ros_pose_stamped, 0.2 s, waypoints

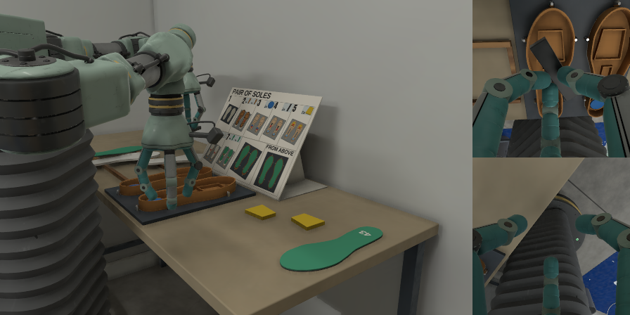R 440 -119 929, -1 0 -100, -69 -72 1, 56, tips 0 -36 147, 31 18 147, -31 18 147. L 393 341 979, 8 -3 -100, 93 -36 9, 7, tips 0 16 147, 6 -6 145, -8 -6 145. Base. Camera 603 -780 1176, -6 96 -26, 100 6 -1
right_pose: {position: {x: 0.4401, y: -0.1190, z: 0.9288}, orientation: {x: 0.928, y: -0.374, z: -0.002, w: 0.003}}
right_gripper: {position: 0.0556}
right_thumb: {thumb_x: 0.0000, thumb_y: -0.0358, thumb_z: 0.1465}
right_index: {index_x: 0.0311, index_y: 0.0180, index_z: 0.1465}
right_middle: {middle_x: -0.0310, middle_y: 0.0177, middle_z: 0.1469}
left_pose: {position: {x: 0.3933, y: 0.3409, z: 0.9791}, orientation: {x: 0.824, y: 0.565, z: 0.025, w: 0.035}}
left_gripper: {position: 0.0068}
left_thumb: {thumb_x: 0.0000, thumb_y: 0.0158, thumb_z: 0.1467}
left_index: {index_x: 0.0065, index_y: -0.0058, index_z: 0.1448}
left_middle: {middle_x: -0.0077, middle_y: -0.0058, middle_z: 0.1452}
base: {forward: 0.0000, left: 0.0000, turn_left: 0.000}

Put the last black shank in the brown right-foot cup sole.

right_pose: {position: {x: 0.4402, y: -0.1190, z: 0.9290}, orientation: {x: 0.928, y: -0.374, z: -0.001, w: 0.003}}
right_gripper: {position: 0.0555}
right_thumb: {thumb_x: 0.0000, thumb_y: -0.0359, thumb_z: 0.1465}
right_index: {index_x: 0.0312, index_y: 0.0180, index_z: 0.1465}
right_middle: {middle_x: -0.0307, middle_y: 0.0175, middle_z: 0.1468}
left_pose: {position: {x: 0.3923, y: 0.2642, z: 0.9781}, orientation: {x: 0.876, y: 0.479, z: 0.022, w: 0.044}}
left_gripper: {position: 0.0000}
left_thumb: {thumb_x: 0.0000, thumb_y: 0.0117, thumb_z: 0.1448}
left_index: {index_x: 0.0039, index_y: -0.0024, index_z: 0.1434}
left_middle: {middle_x: -0.0062, middle_y: -0.0038, middle_z: 0.1441}
